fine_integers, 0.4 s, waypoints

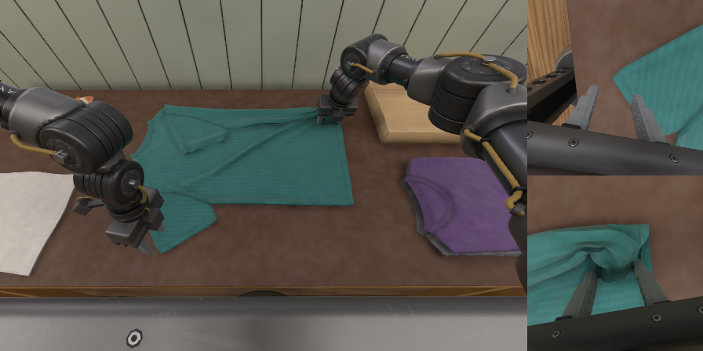R 717 -218 23, 30 0 -96, 1 -100 0, 49. L 298 247 78, -14 2 -99, 97 -20 -14, 45. Base. Head 0 57. Camera 120 0 615, 54 0 -84, 0 -100 0
71666,-21832,2339,31042,91,4699,4910,29819,24720,7761,-23522,-19156,1489,4482,0,0,0,-16,9999

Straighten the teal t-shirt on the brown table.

71684,-22093,2370,31046,100,4705,1229,29827,24721,7775,-23523,-19159,1487,4482,12,0,1,-16,9994
